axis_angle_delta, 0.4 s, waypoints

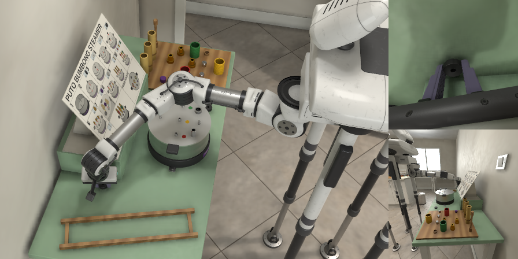R 822 156 19, 6 -27 -96, 98 20 0, 29. Base. Camera 422 1044 1481, 7 -63 -77, -98 -17 5

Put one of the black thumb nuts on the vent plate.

position: 0.0 0.0 1.3; gripper: 0.0
base: 0.0 0.0 0.0
